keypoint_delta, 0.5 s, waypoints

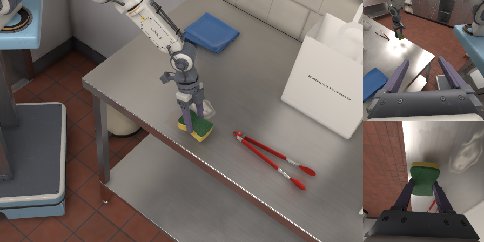R 151 1131 893, 24 95 -19, 61 0 79, 47. L -135 890 1392, 4 48 -87, -99 -7 -9, 80. Camera 1195, 7 78 62, 100 -9 0

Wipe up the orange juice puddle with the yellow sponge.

R431498598501500504496500496 L500500500
